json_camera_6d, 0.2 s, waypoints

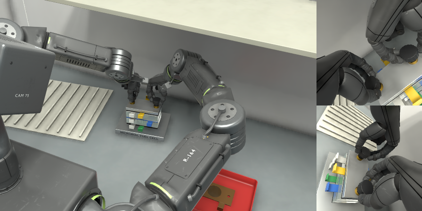R -4 -18 1075, -2 79 61, -75 -41 51, 21, tips 12 23 104, 20 57 106, 5 56 105, -8 34 54, -18 33 49. L -85 -31 1086, -5 79 61, -22 59 -78, 22, tips 13 -21 104, 20 -55 105, 5 -56 105, -8 -34 55, -18 -33 49. Base. Camera 1575, 4 -78 -62
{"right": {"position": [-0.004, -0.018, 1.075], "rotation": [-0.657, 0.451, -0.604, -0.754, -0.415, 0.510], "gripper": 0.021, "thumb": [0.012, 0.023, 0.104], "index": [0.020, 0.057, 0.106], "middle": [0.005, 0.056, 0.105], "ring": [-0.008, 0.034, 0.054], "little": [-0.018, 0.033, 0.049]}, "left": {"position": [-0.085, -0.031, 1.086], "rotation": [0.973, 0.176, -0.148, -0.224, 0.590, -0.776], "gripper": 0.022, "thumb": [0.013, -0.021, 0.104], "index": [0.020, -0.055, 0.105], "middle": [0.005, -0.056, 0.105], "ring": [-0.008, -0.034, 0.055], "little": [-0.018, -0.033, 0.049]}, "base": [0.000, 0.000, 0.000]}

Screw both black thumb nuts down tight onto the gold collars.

{"right": {"position": [-0.005, -0.018, 1.075], "rotation": [-0.954, 0.159, -0.255, -0.298, -0.600, 0.743], "gripper": 0.006, "thumb": [0.014, 0.038, 0.100], "index": [0.018, 0.048, 0.103], "middle": [0.005, 0.050, 0.102], "ring": [-0.008, 0.034, 0.052], "little": [-0.017, 0.033, 0.048]}, "left": {"position": [-0.086, -0.032, 1.086], "rotation": [0.709, 0.458, -0.536, -0.703, 0.410, -0.581], "gripper": 0.006, "thumb": [0.014, -0.035, 0.101], "index": [0.019, -0.046, 0.103], "middle": [0.005, -0.050, 0.102], "ring": [-0.008, -0.034, 0.052], "little": [-0.018, -0.033, 0.048]}, "base": [0.000, 0.000, 0.000]}
